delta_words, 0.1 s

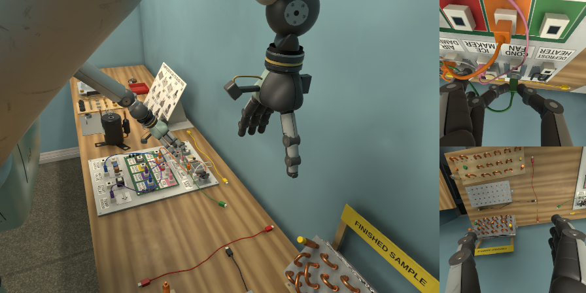R 108 285 468, 0 100 0, -38 0 93, 126, tips 0 -75 145, 23 74 147, 0 74 147, -23 74 147. L -180 720 1170, 57 79 21, -41 5 91, 10, tips 0 15 144, 23 -76 146, 0 -12 145, -23 -76 146. Base. Camera 807, 3 53 85, 100 -5 0

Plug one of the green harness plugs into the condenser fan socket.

R right 1 down 1 tipaway 0 L right 14 down 2 away 7 tipnear 2 tipleft 4 close 10t500480491i500499499m500528485r500499499 B500500500
